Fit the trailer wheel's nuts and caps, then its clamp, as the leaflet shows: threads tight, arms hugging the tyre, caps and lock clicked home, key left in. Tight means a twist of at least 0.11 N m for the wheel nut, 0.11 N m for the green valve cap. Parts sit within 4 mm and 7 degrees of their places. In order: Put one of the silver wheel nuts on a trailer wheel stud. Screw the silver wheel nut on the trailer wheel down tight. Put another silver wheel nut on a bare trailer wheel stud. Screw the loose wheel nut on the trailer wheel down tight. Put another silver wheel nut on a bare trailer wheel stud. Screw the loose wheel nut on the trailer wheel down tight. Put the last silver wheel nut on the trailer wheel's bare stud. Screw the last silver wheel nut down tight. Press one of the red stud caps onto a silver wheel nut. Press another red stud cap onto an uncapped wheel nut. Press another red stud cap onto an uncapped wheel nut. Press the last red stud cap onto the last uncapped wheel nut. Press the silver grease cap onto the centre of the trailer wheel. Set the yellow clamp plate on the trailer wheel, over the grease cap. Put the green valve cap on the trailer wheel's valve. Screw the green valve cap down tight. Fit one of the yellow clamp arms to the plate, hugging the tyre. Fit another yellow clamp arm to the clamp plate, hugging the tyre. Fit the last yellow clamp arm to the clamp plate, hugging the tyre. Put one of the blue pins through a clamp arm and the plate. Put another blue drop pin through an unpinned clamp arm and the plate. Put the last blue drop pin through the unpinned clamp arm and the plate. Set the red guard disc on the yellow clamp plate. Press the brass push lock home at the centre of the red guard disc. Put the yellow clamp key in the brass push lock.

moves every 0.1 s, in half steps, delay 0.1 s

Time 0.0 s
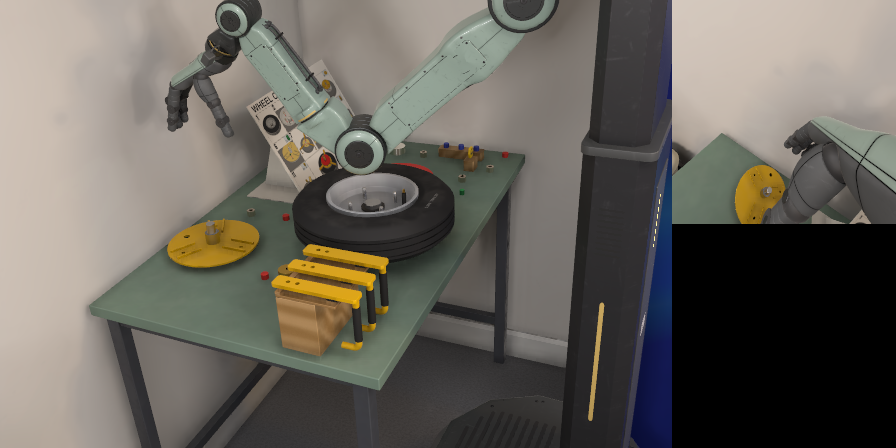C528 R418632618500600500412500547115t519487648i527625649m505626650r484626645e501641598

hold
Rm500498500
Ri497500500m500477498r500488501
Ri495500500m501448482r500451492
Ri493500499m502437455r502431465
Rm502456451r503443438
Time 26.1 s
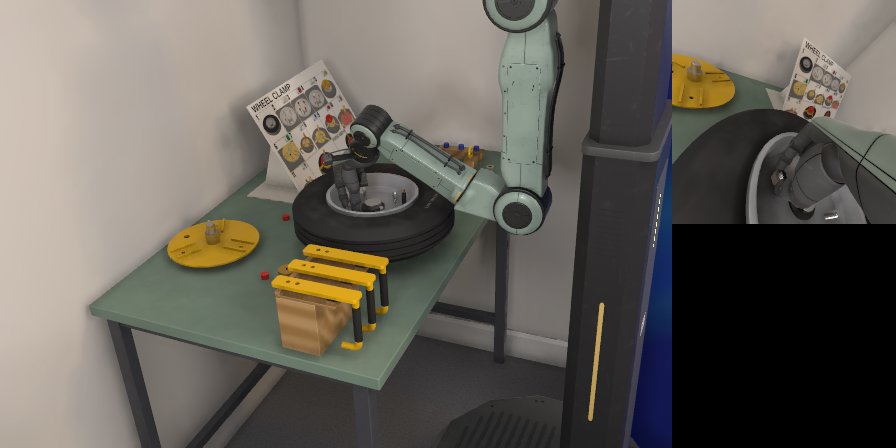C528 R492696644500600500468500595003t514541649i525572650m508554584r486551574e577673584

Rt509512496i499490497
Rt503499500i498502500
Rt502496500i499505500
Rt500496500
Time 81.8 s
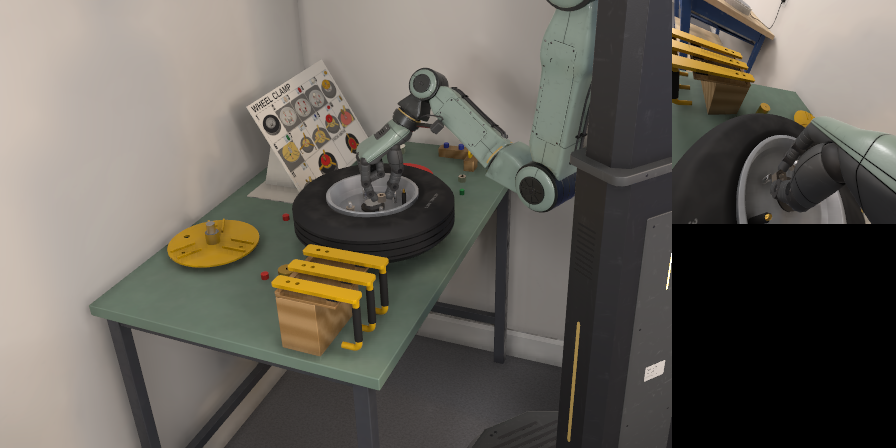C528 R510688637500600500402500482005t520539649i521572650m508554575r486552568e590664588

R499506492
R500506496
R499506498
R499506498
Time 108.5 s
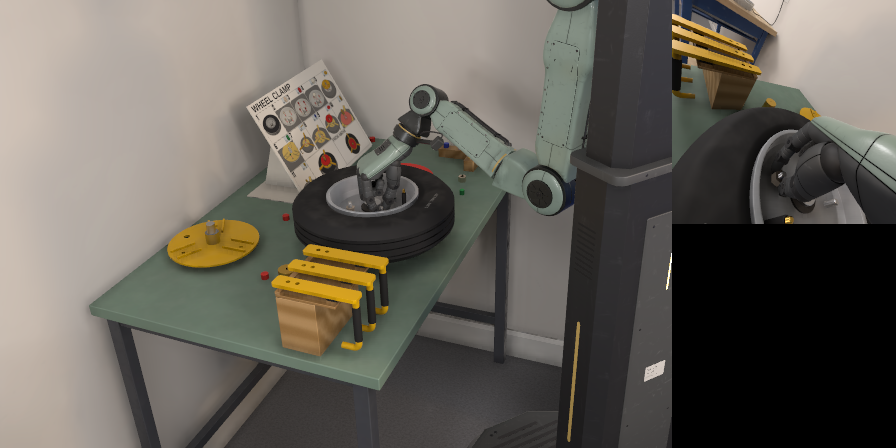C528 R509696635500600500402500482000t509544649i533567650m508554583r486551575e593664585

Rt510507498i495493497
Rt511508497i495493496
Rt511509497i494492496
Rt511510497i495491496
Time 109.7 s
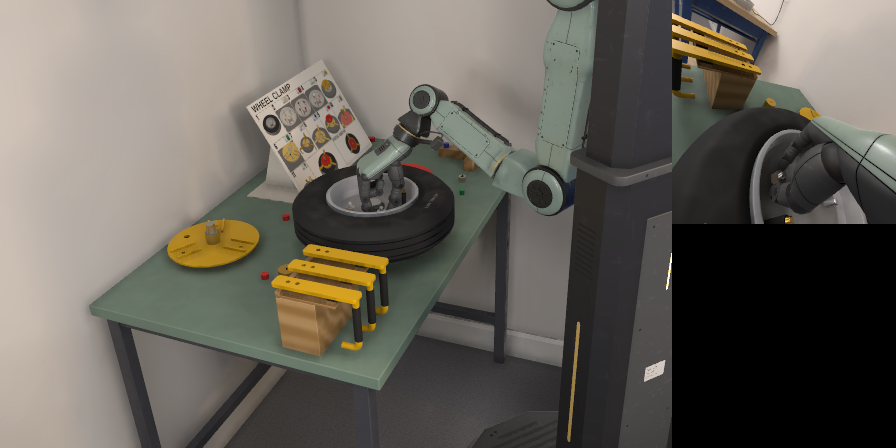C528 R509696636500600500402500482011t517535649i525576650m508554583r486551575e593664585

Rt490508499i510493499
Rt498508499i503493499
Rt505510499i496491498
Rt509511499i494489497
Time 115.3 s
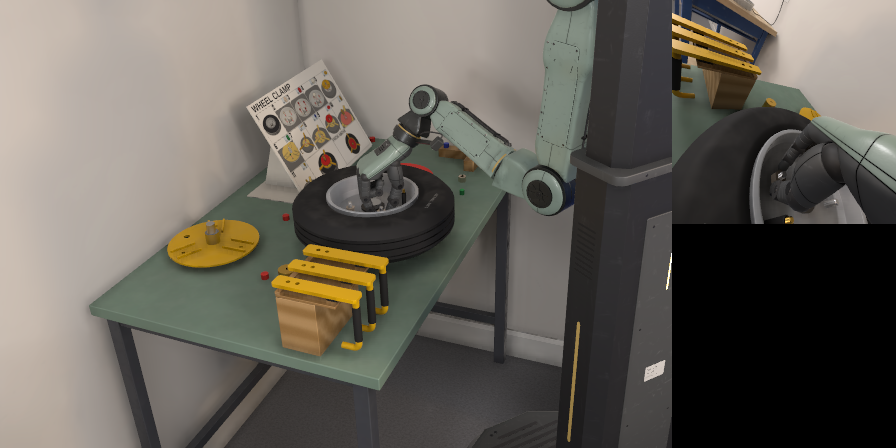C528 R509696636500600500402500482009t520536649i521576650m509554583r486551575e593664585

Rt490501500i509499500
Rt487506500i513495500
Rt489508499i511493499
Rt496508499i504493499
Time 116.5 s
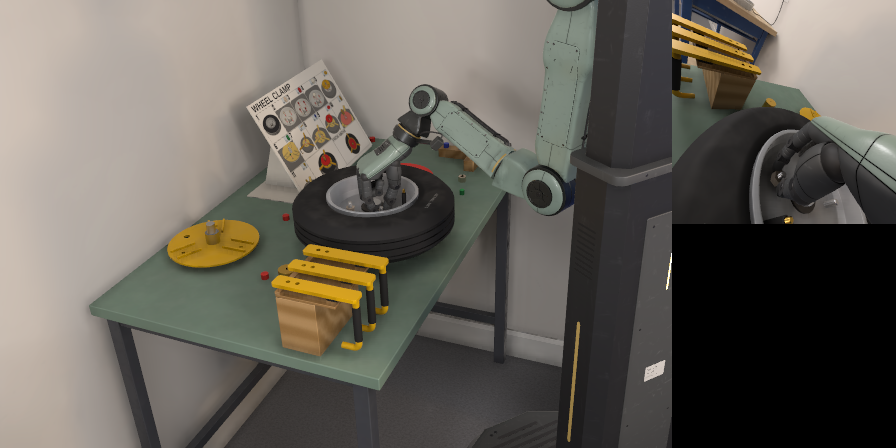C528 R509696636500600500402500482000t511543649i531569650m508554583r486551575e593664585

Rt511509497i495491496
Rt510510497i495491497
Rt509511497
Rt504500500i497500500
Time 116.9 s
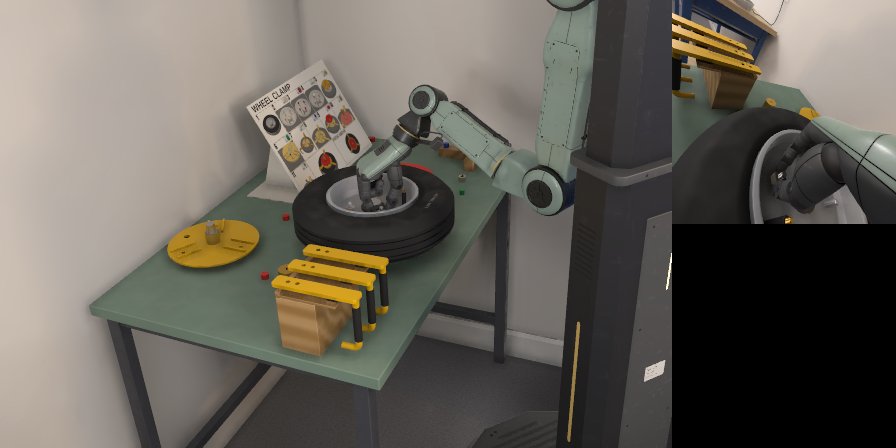C528 R509696636500600500402500482004t517539649i523572650m508554583r486551575e593664585

Rt502497500i499503500
Rt501495499i500504499
Rt498497499i502503499
Rt492499500i507500500
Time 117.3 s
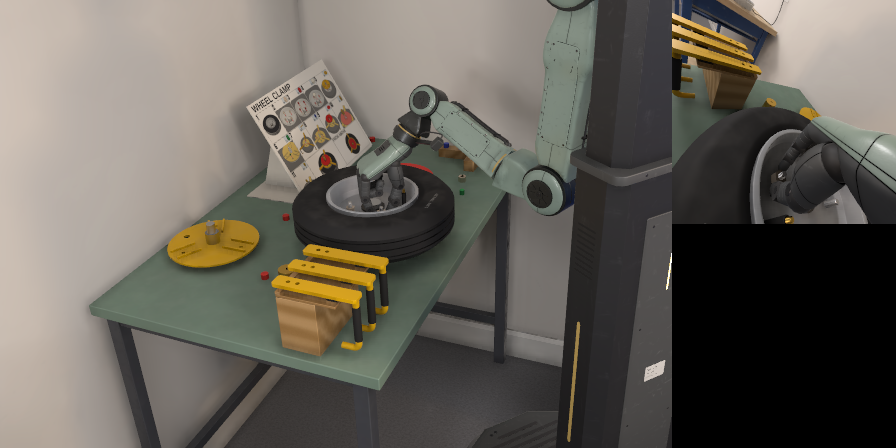C528 R509696636500600500402500482010t520535648i522576649m509554583r486551575e593664584

Rt488504500i512496500
Rt487507500i512493500
Rt493508500i507493500
Rt501509500i500492499
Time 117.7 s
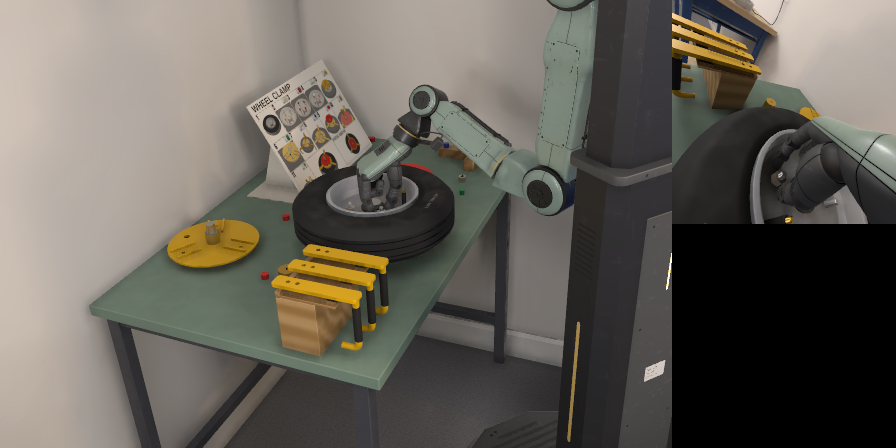C528 R509696635500600500402500482003t506540649i535571650m508554583r486551575e593664584

Rt507511499i495490498
Rt509511499i494489497
Rt510506500i496493498
Rt510506499i496493497
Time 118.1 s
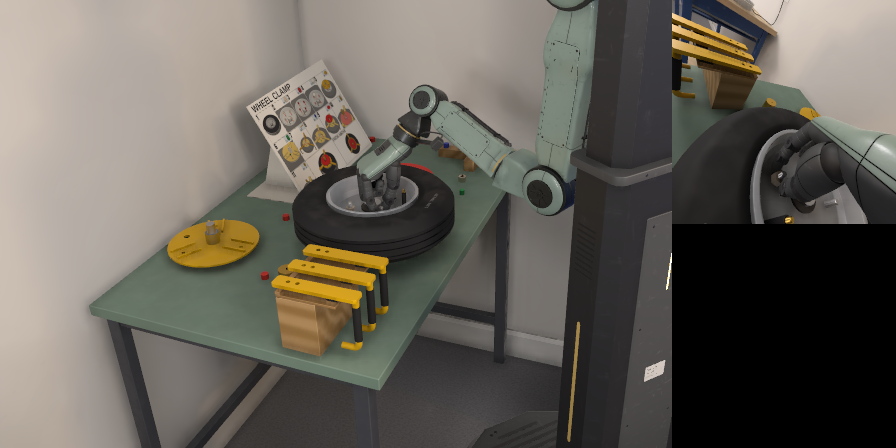C528 R509696635500600500402500482000t508545649i533567650m508554583r486551575e593664584

Rt511506498i496493497
Ri495493496
Rt511508497i495492496
Rt511509497i495492496
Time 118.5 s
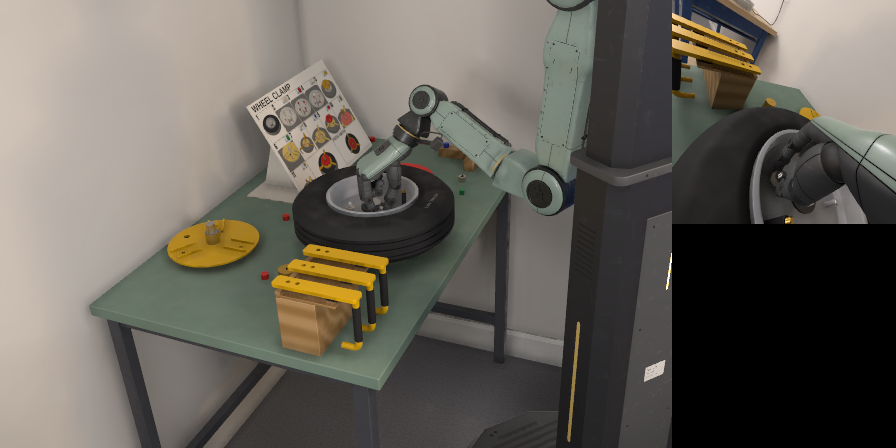C528 R509696636500600500402500482001t512541649i529570650m508554583r486551575e593664585

Rt510510497i495491497
Rt510511497
Ri498489497
Rt503498499i498501499
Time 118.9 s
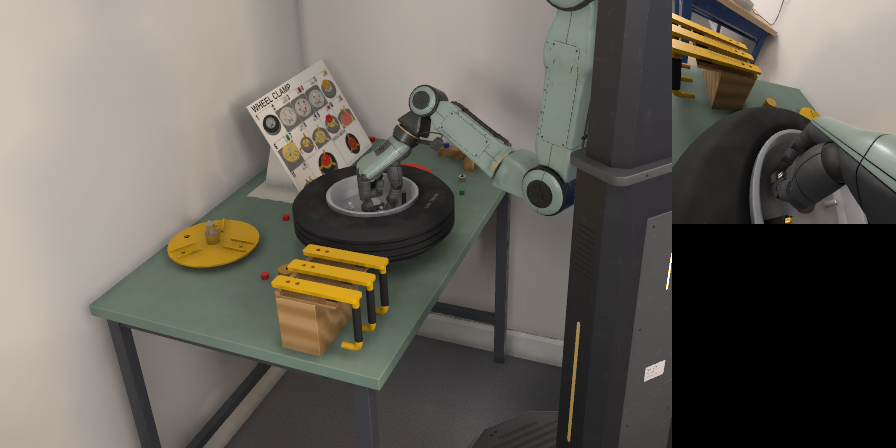C528 R509696636500600500402500482004t519540649i522573650m508554583r486551575e593664585

Rt501495499i499504499
Rt499496499i501504499
Rt494498500i505502500
Rt489502500i510498500
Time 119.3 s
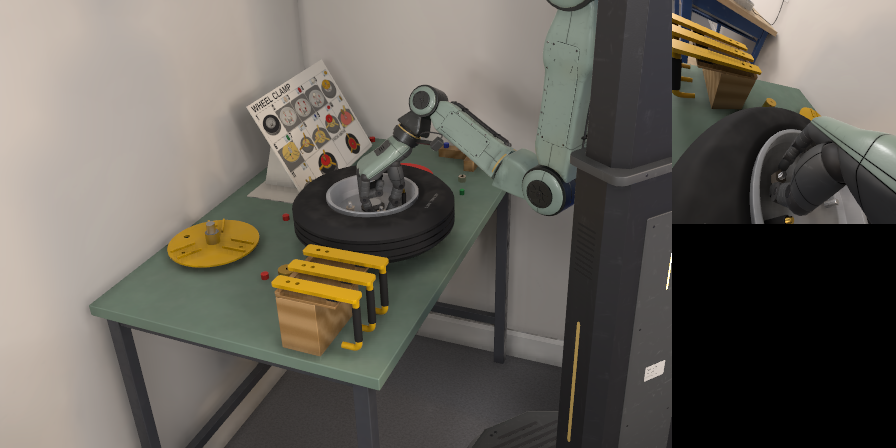C528 R509696636500600500402500482010t520535648i522576649m509554583r486551575e593664584

Rt487506500i513494500
Rt490508500i509493500
Rt498508500i503493500
Rt505510499i497490498
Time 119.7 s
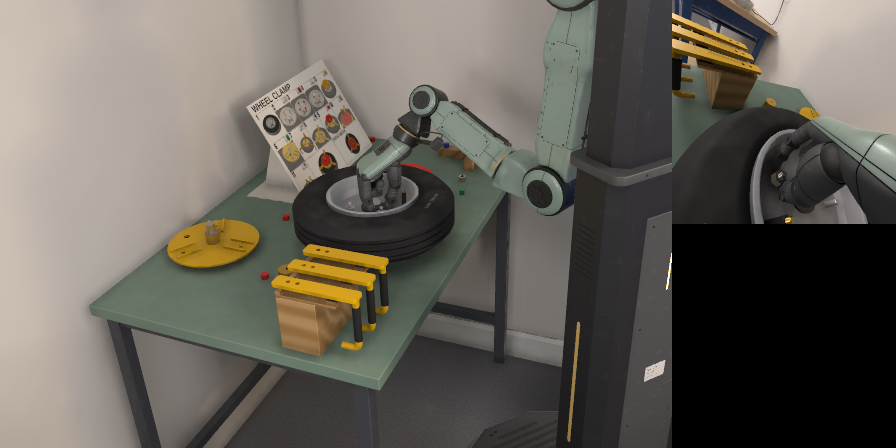C528 R509696636500600500402500482001t505542649i536570650m508554583r486551575e593664584

Rt509511499i494489497
Rt510507500i495493498
hold
Rt510506498i496493497
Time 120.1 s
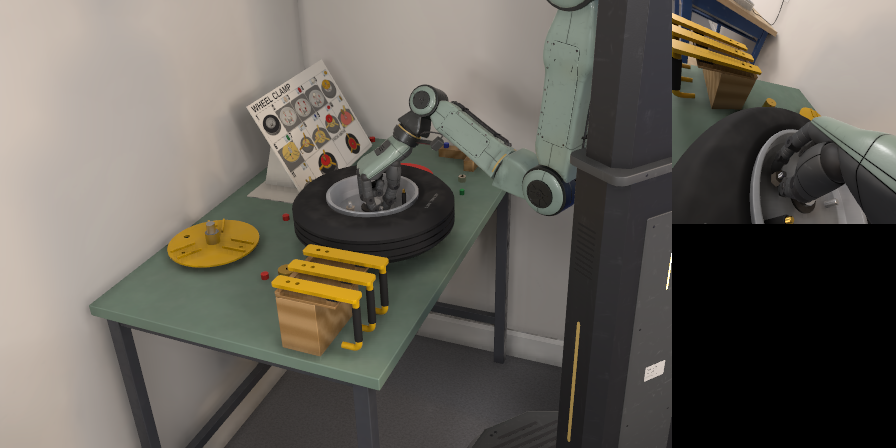C528 R509696635500600500402500482000t509544649i533567650m508554583r486551575e593664584

Rt510507498i495493497
Rt511507497i495492496
Rt511508497i495492496
Rt510510497i495491496
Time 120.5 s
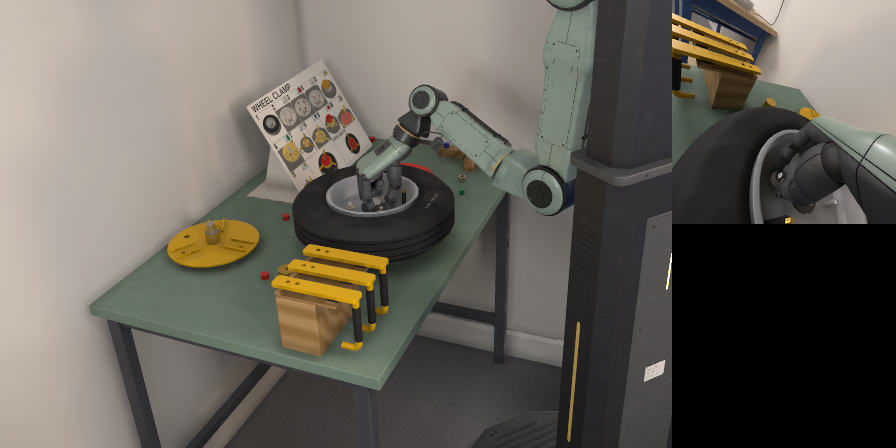C528 R509696636500600500402500482002t514541649i528570650m508554583r486551575e593664585

Rt510511497i496490497
hold
Rt504499500i498500500
Rt502496499i499503499
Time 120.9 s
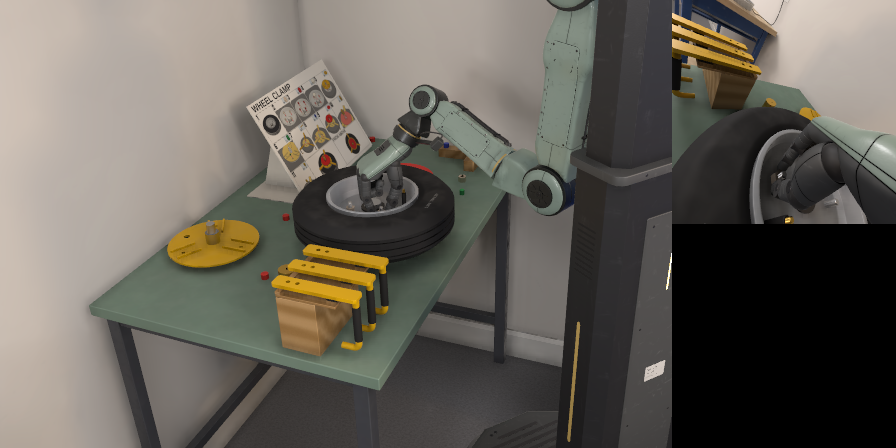C528 R509696636500600500402500482005t520539649i522573651m508554583r486551575e593664585

Rt500495499i499504499
Rt497497500i503503500
Rt491500500i508500500
Rt487505500i512496500
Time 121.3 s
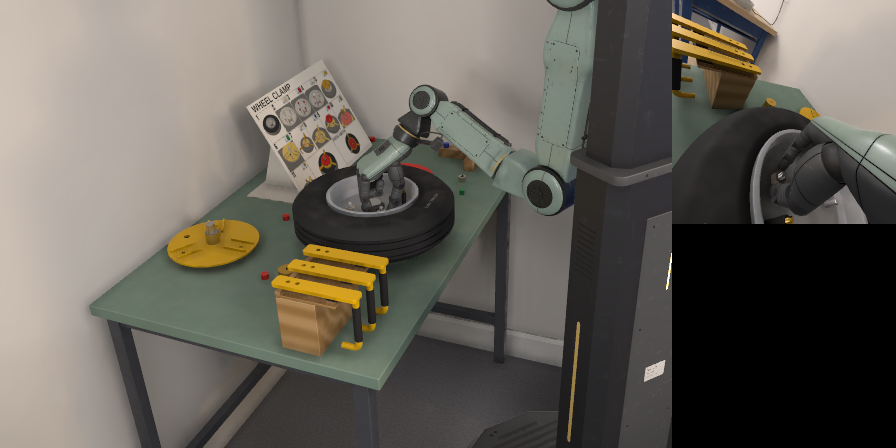C528 R509696636500600500402500482011t516535649i526576650m508554583r486551575e593664584

Rt487508500i511493500
Rt494508500i506493500
Rt503509499i499491498
Rt509511499i495489497
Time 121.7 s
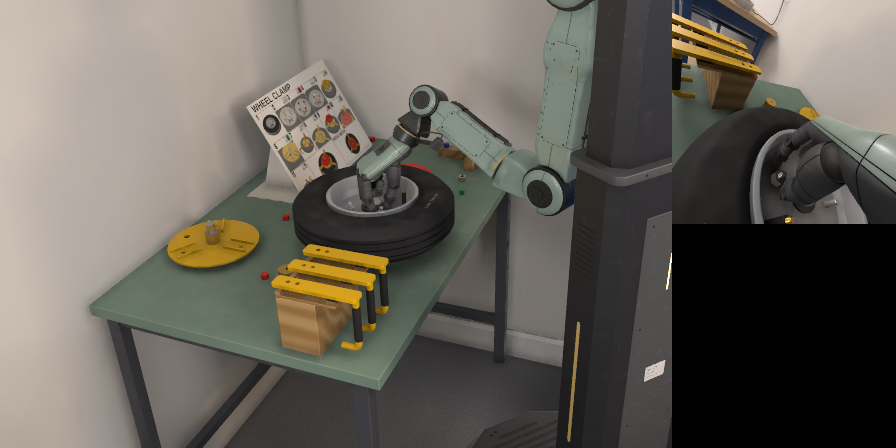C528 R509696636500600500402500482000t505543649i536569650m508554583r486551575e593664584

Rt509510499i494490497
R500500500t509506499i495493498
Rt510506499
Rt510506498i496493497
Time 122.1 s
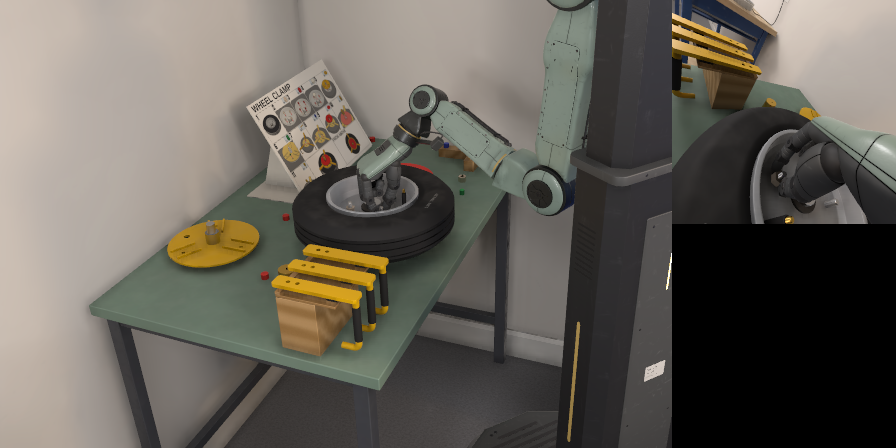C528 R509696635500600500402500482000t509544649i532567650m508554583r486551575e593664584

Rt510507498i495493497
Rt511508497i495492496
Rt511509497i495491496
Rt511510497i496491496
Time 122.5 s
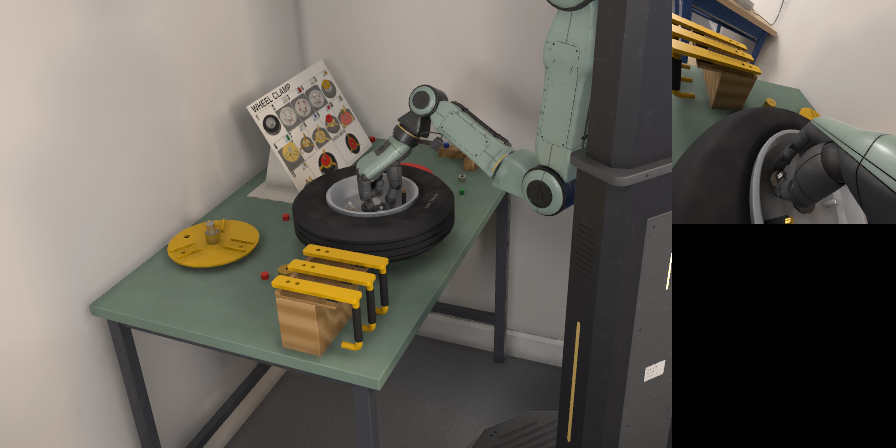C528 R509696635500600500402500482002t514541649i527571650m508554583r486551575e593664585

Ri497490497
hold
Rt502498500i498502500
Rt501495499i499504499
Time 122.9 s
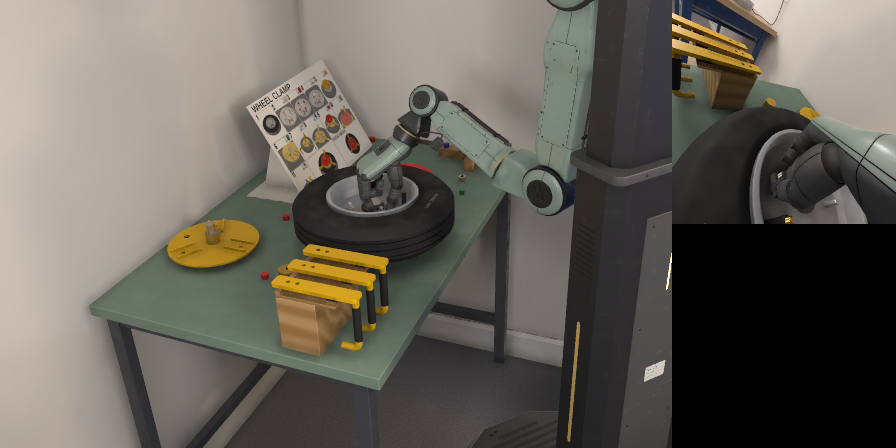C528 R509696636500600500402500482005t520539649i522573650m509554583r486551575e593664585

Rt499496499i501504499
Rt493498500i506501500
R500500500t488503500i511497500
Rt487507500i513494500
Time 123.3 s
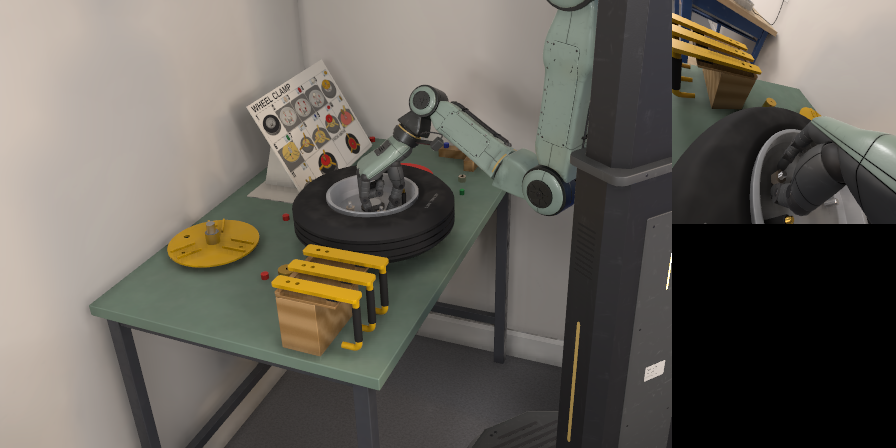C528 R509696636500600500402500482010t516535649i526576650m508554583r486551575e593664584

Rt491508500i508493500
Rt499508500i501492499
Rt506510499i496490498
Rt509511499i494489497
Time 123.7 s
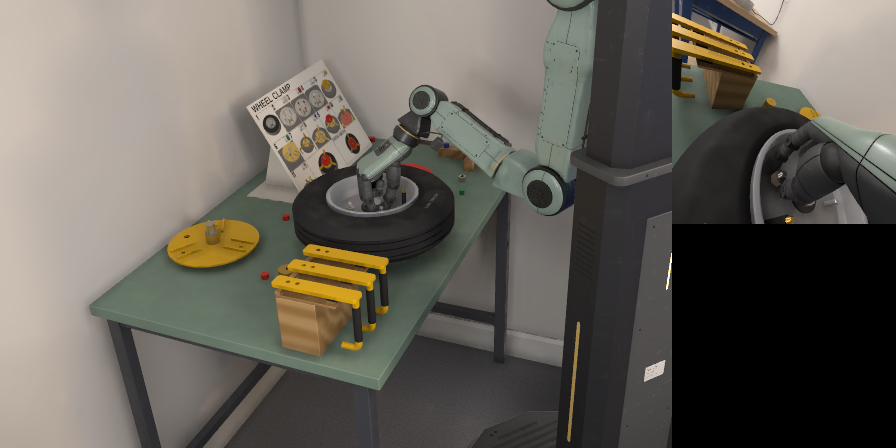C528 R509696636500600500402500482000t506544649i535567649m508554583r486551575e593664584

Rt510506499i496493498
Ri496493497
Rt510506499i496493497
Rt510507498i495493497
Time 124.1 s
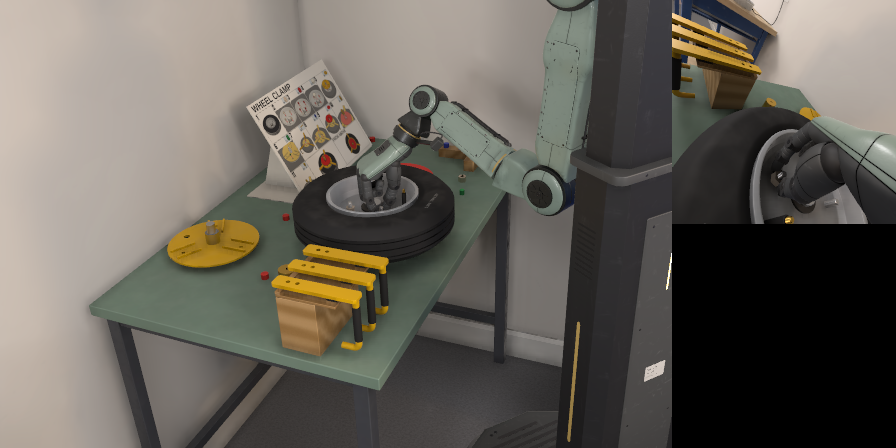C528 R509696636500600500402500482000t510543649i532568650m508554583r486551575e593664584

Rt511508497i495493496
Rt511508497i494492496
Rt511509497i495491496
Rt510510497i496490497
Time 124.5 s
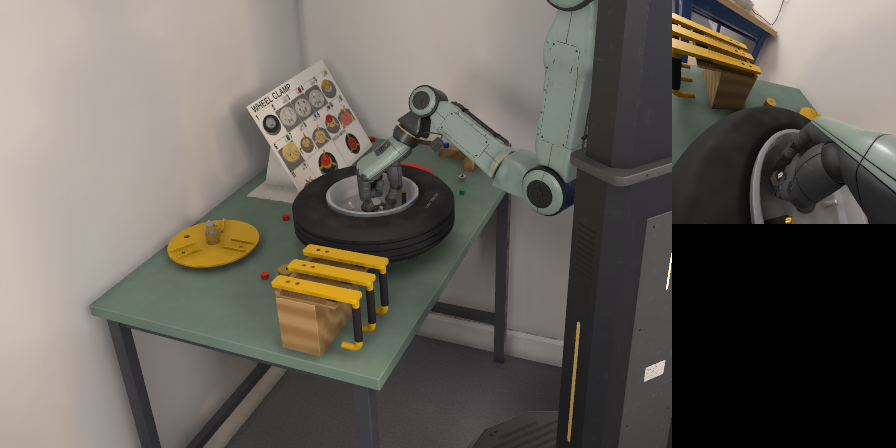C528 R509697636500600500402500482003t515540649i526571650m508554583r486551575e593664584

hold
Rt502499500i498501500
Rt501496500i500504500
Rt500496499
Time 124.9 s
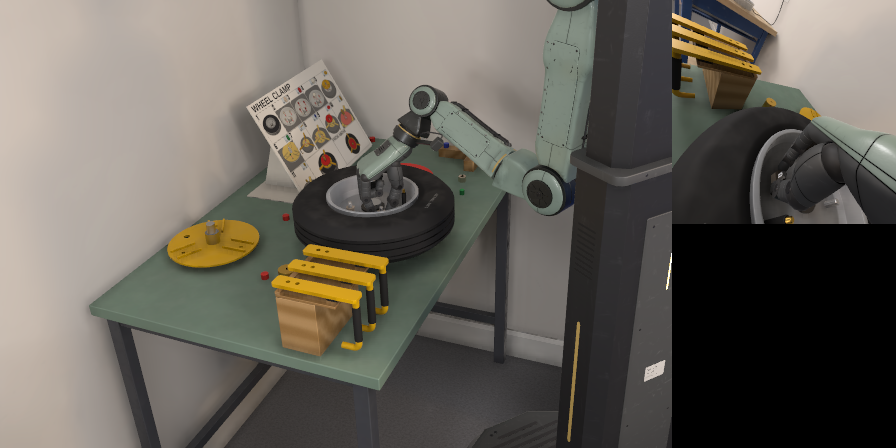C528 R509696636500600500402500482006t520538649i521574650m509554583r486551575e593664584

Rt496497499i504502499
Rt490501500i509499500
Rt486505500i512495500
Rt489507500i511493500
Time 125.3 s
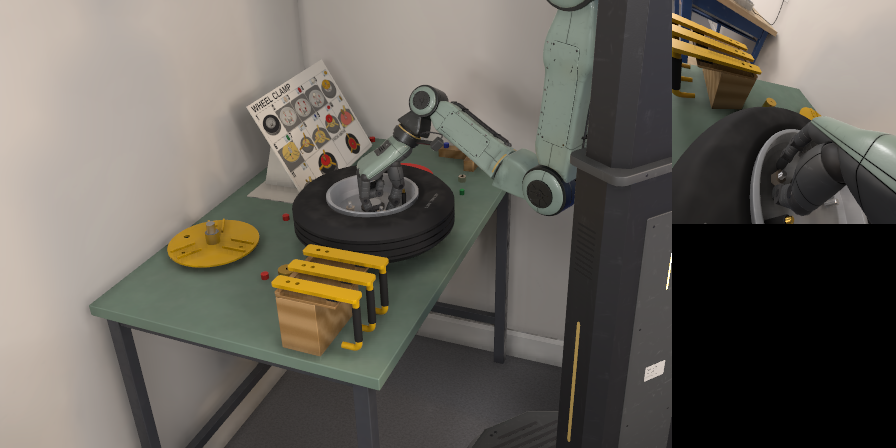C528 R509696636500600500402500482009t513536649i529575650m508554583r486551575e593664584

Rt496508500i504493499
Rt504510499i498491498
Rt509511499i494489497
Rt510507500i495492498
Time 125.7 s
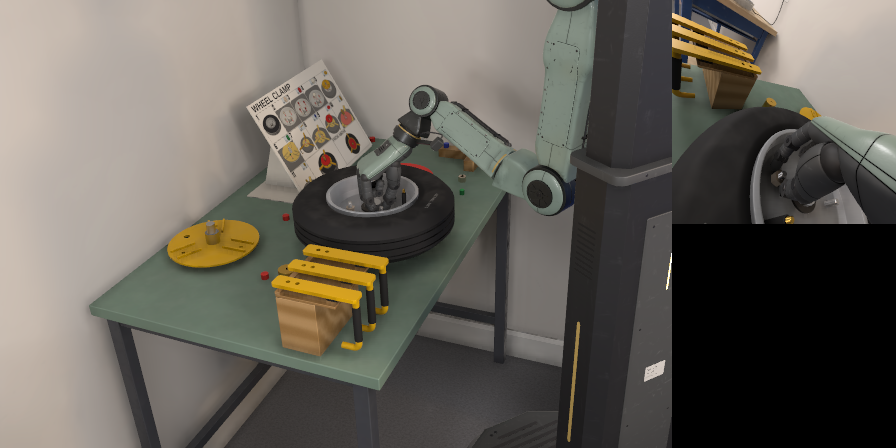C528 R509696636500600500402500482000t507545648i534566649m508554583r486551575e593664584

hold
Rt510506499i496493498
Rt510507498i495493497
Rt511507497i495493496
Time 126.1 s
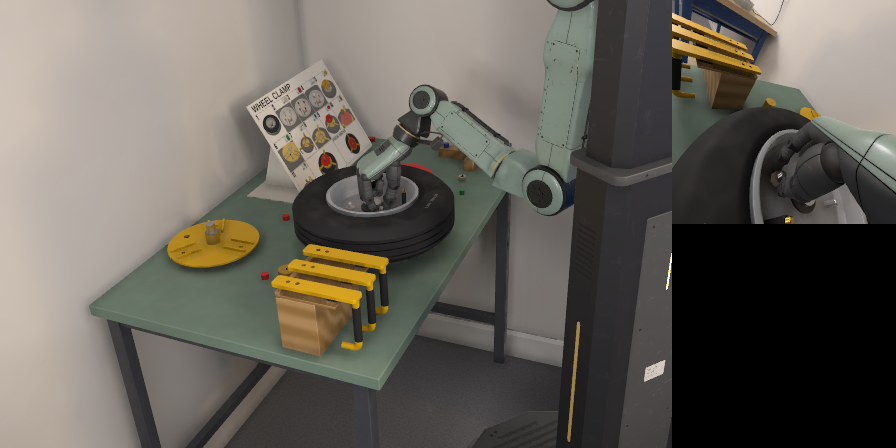C528 R509696636500600500402500482000t510543649i531569651m508554583r486551575e593664585

Rt511508497i495492496
Rt511509497i495491496
Rt510510497i496490497
Rt509511497i497490497
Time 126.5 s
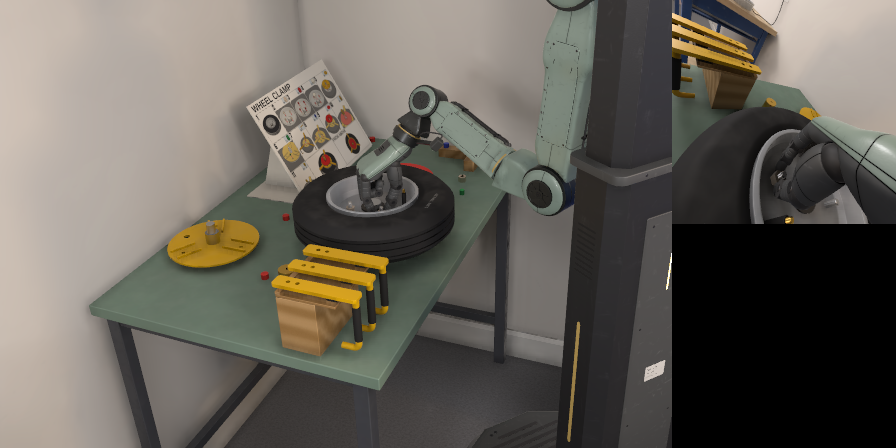C528 R509696636500600500402500482004t516540649i525572650m508554583r486551575e593664584

Rt503500500i497500500
Rt502497499i499503499
Rt501495499i500504499
Rt498497500i502503500
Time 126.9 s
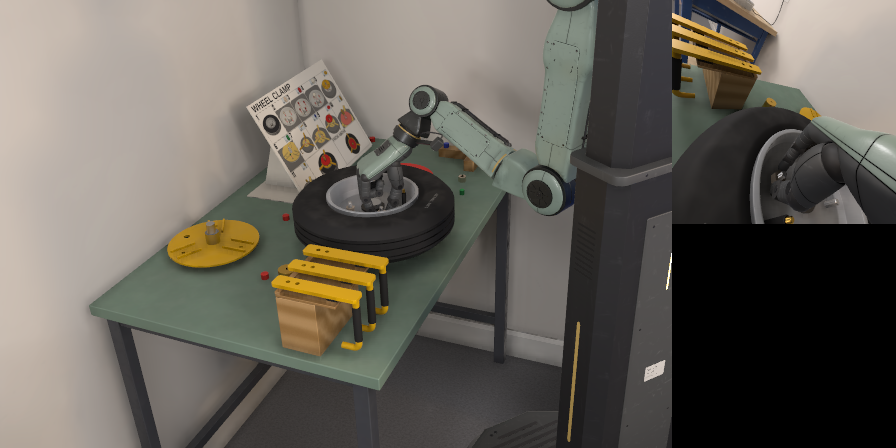C528 R509696636500600500402500482008t520537649i521575650m509554583r486551575e593664584

Rt492499500i507500500
R500500500t487504500i512496500
Rt487507500i512493500
Rt493508500i507493500
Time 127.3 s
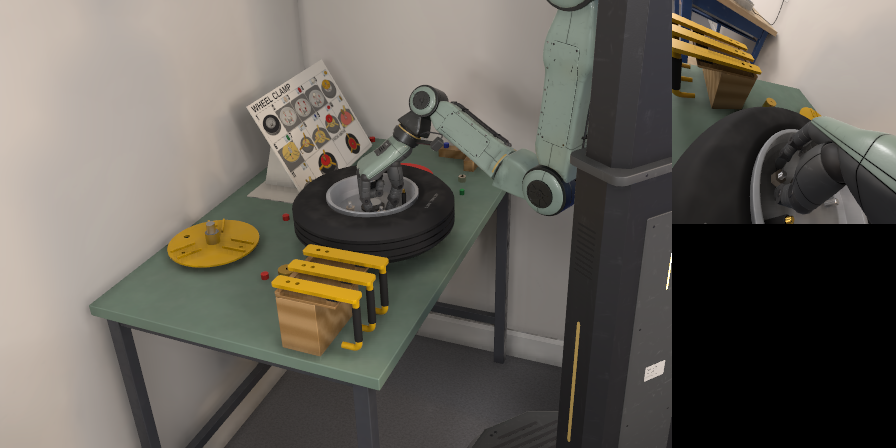C528 R509696636500600500402500482006t507538649i534573650m508554583r486551575e593664584

Rt501509500i500492499
Rt507511499i495490497
Rt509511499i494489497
Rt510506499i496493498
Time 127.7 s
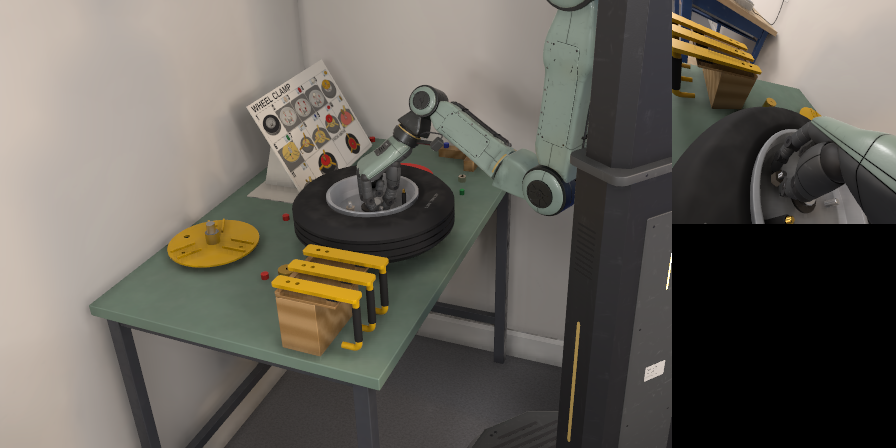C528 R509696636500600500402500482000t507546649i534566649m508554583r486551575e593664584

Ri496493498
Rt511506498i496493497
Ri495493497
Rt511508497i495492496
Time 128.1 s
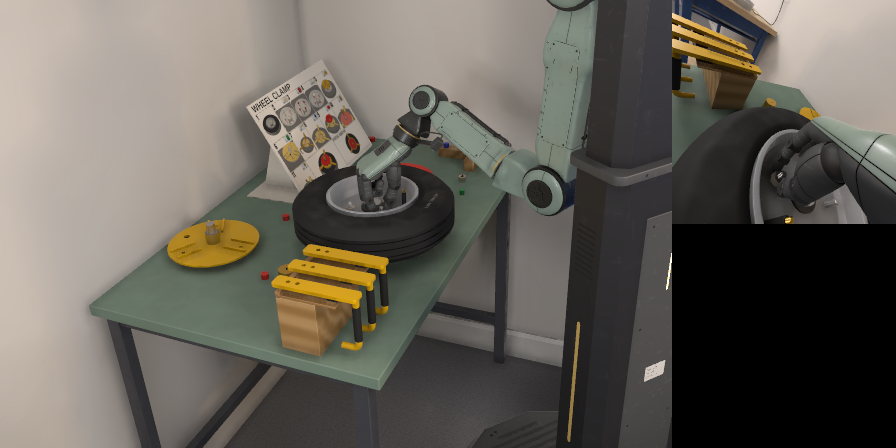C528 R509696636500600500402500482000t511542649i530569650m508554583r486551575e593664584

Rt511509497i495492496
Rt511510497i495491496
Ri496490496
Rt508512496
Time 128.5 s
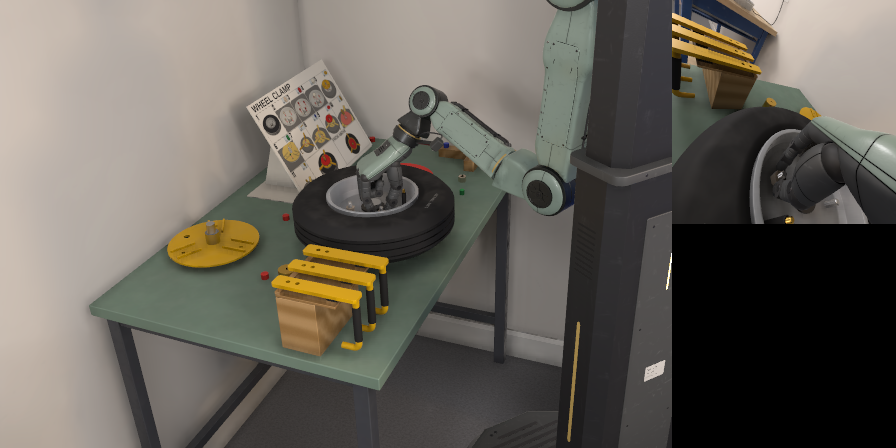C528 R509697636500600500402500482004t518540649i523572650m508554583r486551575e593664584

Rt503498500i499501500
Rt501495500i499504500
Ri501504500
Rt495498500i505502500
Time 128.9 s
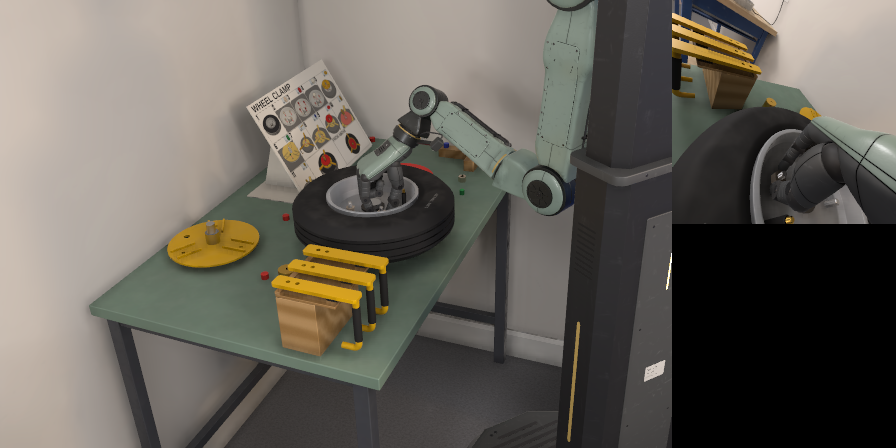C528 R509696636500600500402500482009t520536649i521575650m509554583r486551575e593664584

Rt489502500i510498500
Rt486506500i512494500
Rt490508499i509493499
Rt497509499i503493499
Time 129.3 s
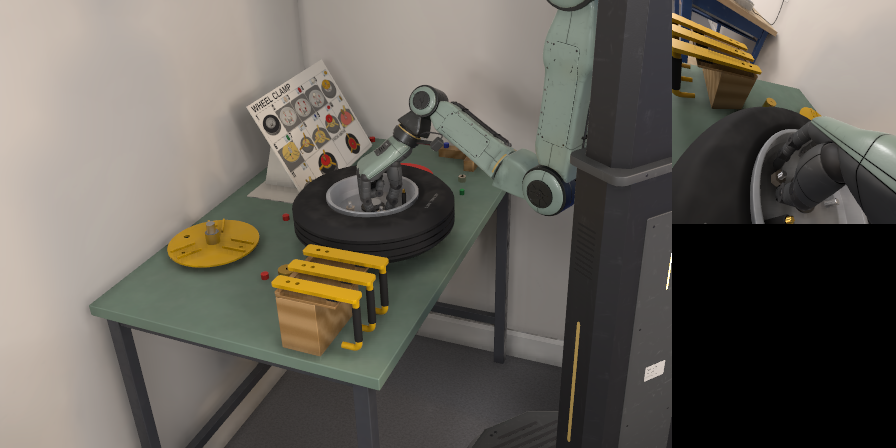C528 R509696636500600500402500482003t506540649i535571650m508554583r486551575e593664584

Rt505510499i497491498
Rt509511499i495489498
Rt510506500i495492498
hold
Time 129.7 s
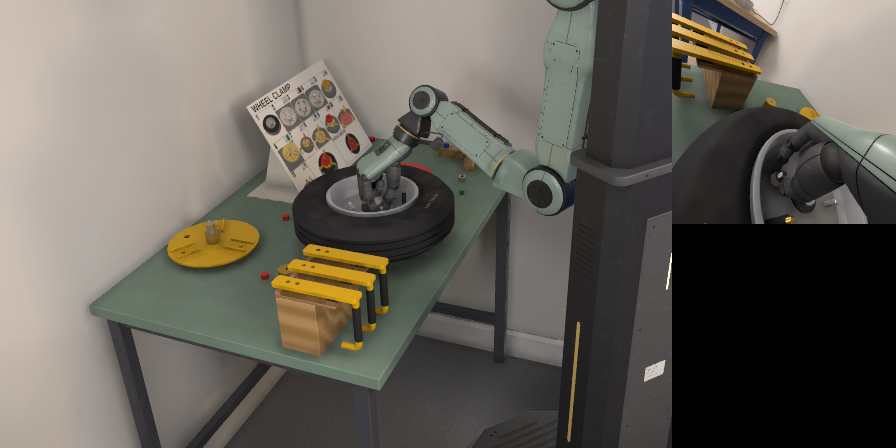C528 R509696636500600500402500482000t508545649i533567650m508554583r486551575e593664584

Rt510506499i496493497
Rt510507498i495493497
Rt511507497i495493496
Rt511508497i494492496
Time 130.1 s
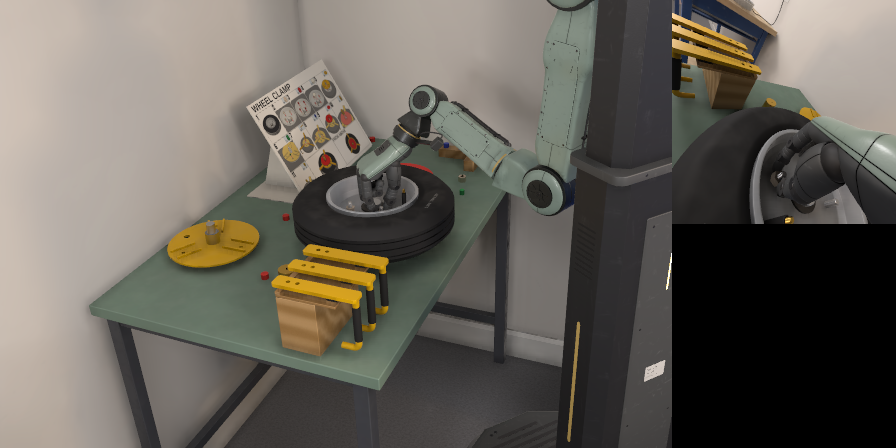C528 R509696636500600500402500482000t511543649i530569650m508554583r486551575e593664585

Rt511509497i495491496
Rt511510497
Ri498490497
Rt505499500i497501500
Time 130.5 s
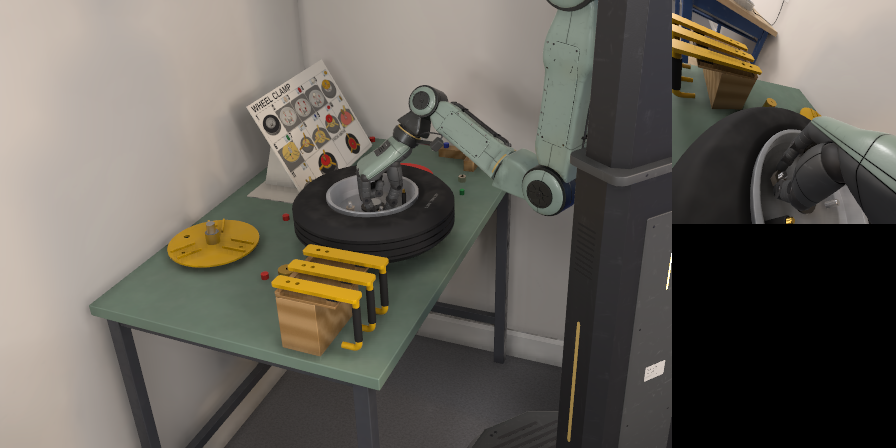C528 R509697635500600500402500482004t516540649i523572650m508554583r486551575e593664584

Rt504496500i498504500
Rt503495500i499504500
Rt498497500i503502500
Rt492500500i509499500
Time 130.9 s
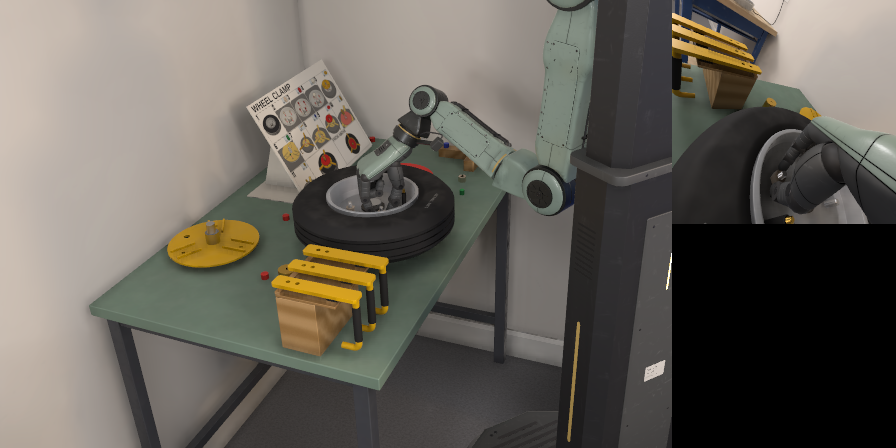C528 R509696636500600500402500482010t520535649i521576650m509554583r486551575e593664584

Rt487505500i512496500
Rt488508500i512493500
Rt494508499i505493499
Rt503509499i499491498
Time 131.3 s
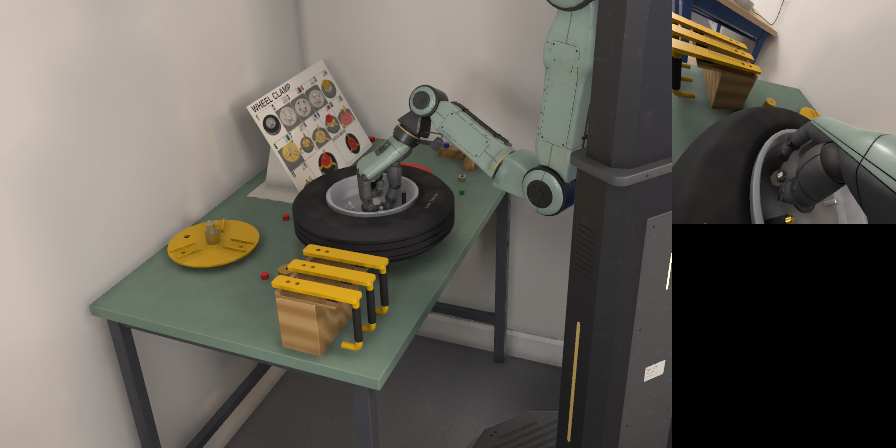C528 R509696636500600500402500482003t505540649i536571650m508554583r486551575e593664584

Rt508511499i494489497
Rt509511499i494489497
Rt510507499i495492497
Rt511507499
Rt512507498i496492496
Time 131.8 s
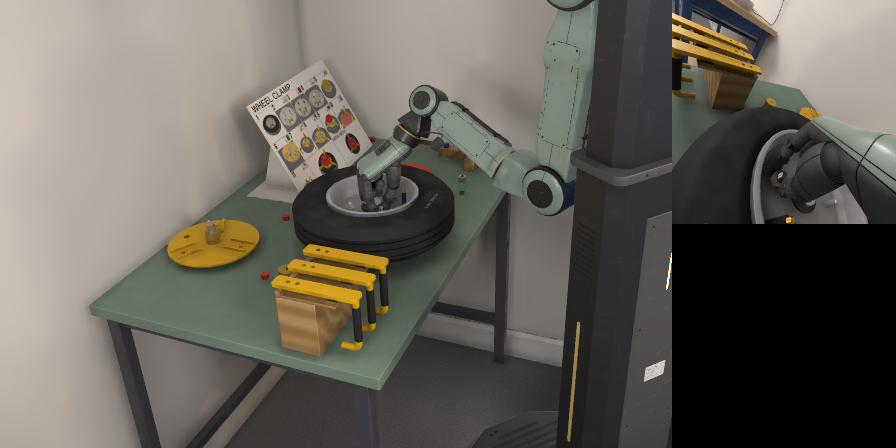C528 R509696635500600500402500482000t507544649i533568651m508554583r486551575e593664584

Rt513507498i495492496
Rt513508497i494491496
Rt511509497i494491496
Rt510510497i495490497
